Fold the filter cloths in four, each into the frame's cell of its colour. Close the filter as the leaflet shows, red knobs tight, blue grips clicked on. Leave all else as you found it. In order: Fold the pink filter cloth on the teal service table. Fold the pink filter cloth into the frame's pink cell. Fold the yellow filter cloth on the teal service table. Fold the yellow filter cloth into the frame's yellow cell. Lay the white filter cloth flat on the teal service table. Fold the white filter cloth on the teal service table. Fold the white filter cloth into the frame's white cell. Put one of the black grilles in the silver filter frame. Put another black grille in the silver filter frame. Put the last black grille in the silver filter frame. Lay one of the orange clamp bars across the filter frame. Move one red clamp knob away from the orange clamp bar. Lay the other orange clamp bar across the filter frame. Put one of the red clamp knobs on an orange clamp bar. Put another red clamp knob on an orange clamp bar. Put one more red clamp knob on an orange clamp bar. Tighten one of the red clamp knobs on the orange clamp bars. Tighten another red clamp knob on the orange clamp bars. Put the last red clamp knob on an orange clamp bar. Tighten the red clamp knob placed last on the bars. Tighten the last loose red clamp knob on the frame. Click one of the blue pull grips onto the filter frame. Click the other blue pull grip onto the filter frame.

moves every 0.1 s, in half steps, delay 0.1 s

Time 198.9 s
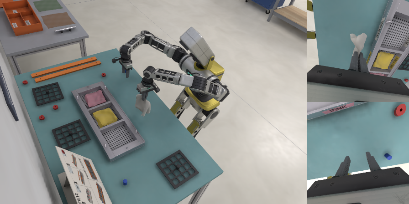C546 R477792588500600500445500583048e508748651 L512778515492599494417490445003e583714491

hold
B504500500
B516500500
B531500500
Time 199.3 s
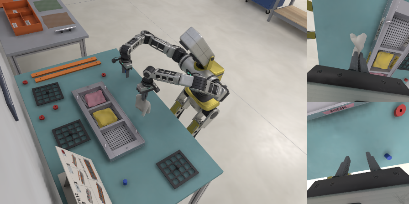C546 R475791587500600500445500583048e506748650 L510777514491599494417490445003e581714490

B544500500
B549500500
B545500500
B534500500
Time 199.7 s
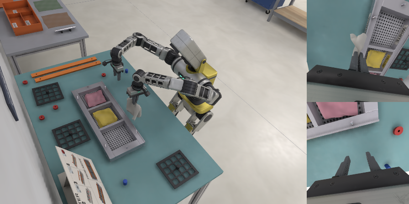C546 R458792575500600500445500583048e490748639 L493778503492600494417490445003e564714479

B518500500
hold
hold
hold
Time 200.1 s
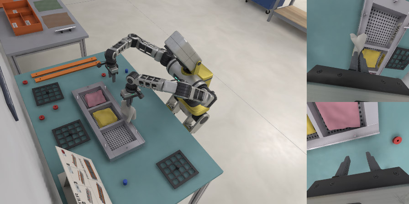C546 R454791573500600500445500583048e486748637 L490778501492599494417490445003e560714477

hold
hold
hold
hold
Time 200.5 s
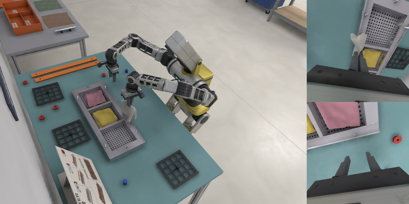C546 R454791573500600500445500583048e486748637 L490778501492599494417490445003e561714477

hold
hold
L493498487499500502500
L487496473497500505500
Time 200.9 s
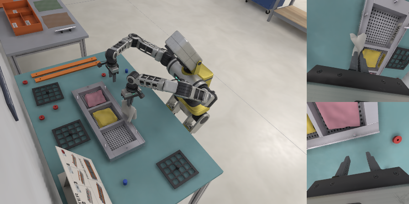C546 R454791573500600500445500583048e486748637 L489778500491599494417489446003e561714477

L479496461496500507500
L476496454495500506500
L474496453495500506500
L472496453494500508500
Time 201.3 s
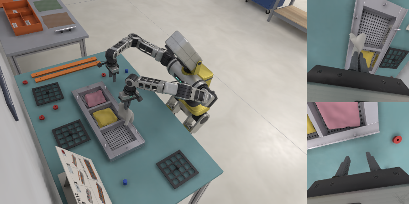C546 R454792573500600500445500583048e486748637 L484777491486599491418484446003e560715475

L473498451496500509500
L473498451496500509500
L473500451494500508500
L474500453494500508500
